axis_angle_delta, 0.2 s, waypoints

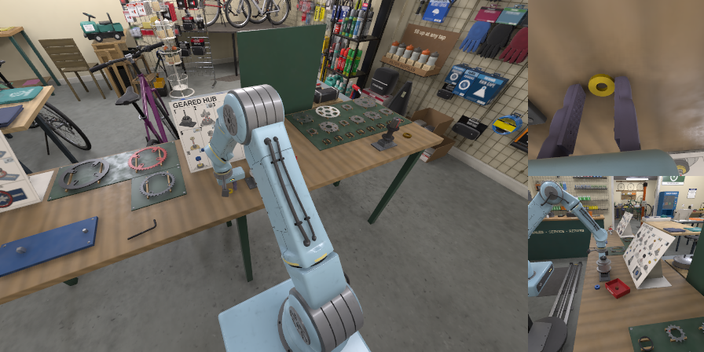R 575 66 15, -1 1 -100, -1 100 1, 30. Camera 14 152 641, 65 -29 -71, -41 -91 0

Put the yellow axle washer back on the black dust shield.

position: 0.0 -0.1 0.0; rotation: 0.23 0.01 0.97 0.2; gripper: 0.0
